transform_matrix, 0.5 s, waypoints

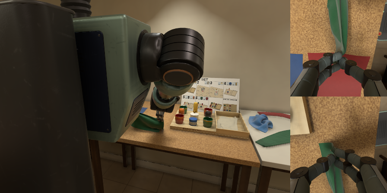R 616 -83 92, -9 2 -100, -99 8 9, 0, tips 0 -15 144, 12 1 145, -12 -2 145. L 638 106 134, 0 -1 -100, -100 7 0, 0, tips 0 9 146, 12 -1 147, -12 -2 146. Base. Camera -313 -274 510, 92 28 -28, 29 -96 -2
right matrix: -0.081 -0.992 -0.092 0.616 -0.997 0.080 0.017 -0.083 -0.010 0.093 -0.996 0.092; gripper: 0.000; thumb: 0.000 -0.015 0.144; index: 0.012 0.001 0.145; middle: -0.012 -0.002 0.145
left matrix: -0.075 -0.997 0.000 0.638 -0.997 0.075 -0.007 0.106 0.007 0.000 -1.000 0.134; gripper: 0.000; thumb: 0.000 0.009 0.146; index: 0.012 -0.001 0.147; middle: -0.012 -0.002 0.146
base: 0.000 0.000 0.000

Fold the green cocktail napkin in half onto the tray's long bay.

right matrix: -0.081 -0.996 -0.026 0.630 -0.997 0.081 0.010 -0.084 -0.008 0.026 -1.000 0.080; thumb: 0.000 -0.012 0.143; index: 0.012 0.000 0.144; middle: -0.012 -0.005 0.144
left matrix: -0.075 -0.997 0.000 0.642 -0.997 0.075 -0.008 0.104 0.008 -0.001 -1.000 0.128; thumb: 0.000 0.000 0.142; index: 0.012 0.006 0.143; middle: -0.012 0.003 0.143
